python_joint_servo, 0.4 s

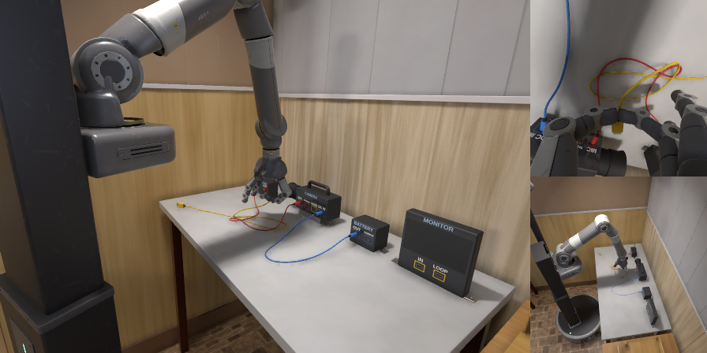R joints 19 49 8 114 -4 12 -110, 562 -86 90, 14 6 -99, -6 100 5, 0, tips 0 -12 158, 30 95 176, 0 9 160, -30 95 177. Torso joints 933. Base. Camera -277 -614 462, 80 53 -27, 56 -83 2
arm.servo_j([0.335, 0.852, 0.131, 1.984, -0.067, 0.215, -1.924])
arm.gripper.move(0.000)
arm.move_thumb(0.000, -0.012, 0.158)
arm.move_index(0.030, 0.095, 0.176)
arm.move_middle(0.000, 0.009, 0.160)
arm.move_ring(-0.030, 0.095, 0.177)
torso.move(0.933)
base.move(0.000, 0.000, 0.000)

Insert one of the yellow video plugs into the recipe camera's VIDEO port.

arm.servo_j([0.392, 0.894, 0.065, 1.887, 0.017, 0.256, -1.788])
arm.move_thumb(0.000, -0.006, 0.154)
arm.move_middle(0.000, -0.003, 0.153)
